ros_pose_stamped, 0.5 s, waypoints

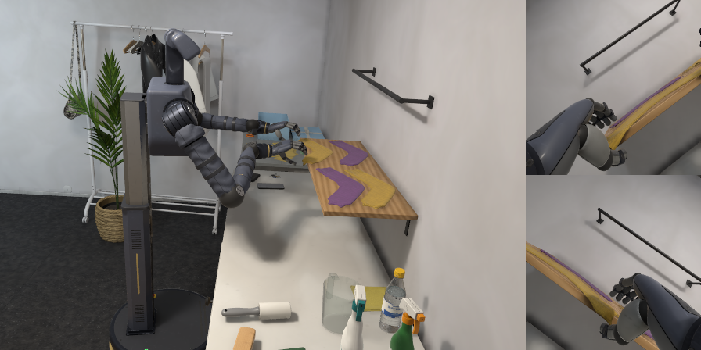R 584 -27 442, 80 3 -60, 60 2 80, 50, tips 15 14 124, 21 80 126, 4 80 126, -13 80 122, -27 83 109. L 631 268 441, 74 -28 -61, -57 22 -79, 52, tips 15 -13 124, 21 -81 125, 4 -81 125, -13 -81 122, -28 -84 110. Base. Camera 77 -1829 1042, 18 92 -35, 98 -17 6
right_pose: {position: {x: 0.5842, y: -0.0274, z: 0.4423}, orientation: {x: 0.621, y: 0.643, z: 0.322, w: 0.311}}
right_gripper: {position: 0.0503}
right_thumb: {thumb_x: 0.0146, thumb_y: 0.0143, thumb_z: 0.1244}
right_index: {index_x: 0.0212, index_y: 0.0795, index_z: 0.1257}
right_middle: {middle_x: 0.0037, middle_y: 0.0797, middle_z: 0.1256}
right_ring: {ring_x: -0.0130, ring_y: 0.0805, ring_z: 0.1222}
right_little: {little_x: -0.0275, little_y: 0.0828, little_z: 0.1092}
left_pose: {position: {x: 0.6312, y: 0.2684, z: 0.4413}, orientation: {x: -0.506, y: 0.741, z: -0.363, w: 0.252}}
left_gripper: {position: 0.0523}
left_thumb: {thumb_x: 0.0146, thumb_y: -0.0134, thumb_z: 0.1243}
left_index: {index_x: 0.0214, index_y: -0.0808, index_z: 0.1254}
left_middle: {middle_x: 0.0035, middle_y: -0.0808, middle_z: 0.1254}
left_ring: {ring_x: -0.0126, ring_y: -0.0813, ring_z: 0.1219}
left_little: {little_x: -0.0278, little_y: -0.0845, little_z: 0.1100}
base: {forward: 0.0000, left: 0.0000, turn_left: 0.000}

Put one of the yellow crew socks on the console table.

right_pose: {position: {x: 0.5834, y: -0.0271, z: 0.4322}, orientation: {x: 0.617, y: 0.640, z: 0.329, w: 0.318}}
right_gripper: {position: 0.0663}
right_thumb: {thumb_x: 0.0147, thumb_y: 0.0059, thumb_z: 0.1244}
right_index: {index_x: 0.0212, index_y: 0.0872, index_z: 0.1256}
right_middle: {middle_x: 0.0037, middle_y: 0.0874, middle_z: 0.1256}
right_ring: {ring_x: -0.0130, ring_y: 0.0876, ring_z: 0.1221}
right_little: {little_x: -0.0277, little_y: 0.0899, little_z: 0.1093}
left_pose: {position: {x: 0.6311, y: 0.2685, z: 0.4313}, orientation: {x: -0.503, y: 0.734, z: -0.376, w: 0.259}}
left_gripper: {position: 0.0658}
left_thumb: {thumb_x: 0.0146, thumb_y: -0.0062, thumb_z: 0.1242}
left_index: {index_x: 0.0214, index_y: -0.0870, index_z: 0.1253}
left_middle: {middle_x: 0.0036, middle_y: -0.0871, middle_z: 0.1254}
left_ring: {ring_x: -0.0126, ring_y: -0.0875, ring_z: 0.1218}
left_little: {little_x: -0.0276, little_y: -0.0903, little_z: 0.1088}
base: {forward: 0.0001, left: 0.0000, turn_left: 0.000}
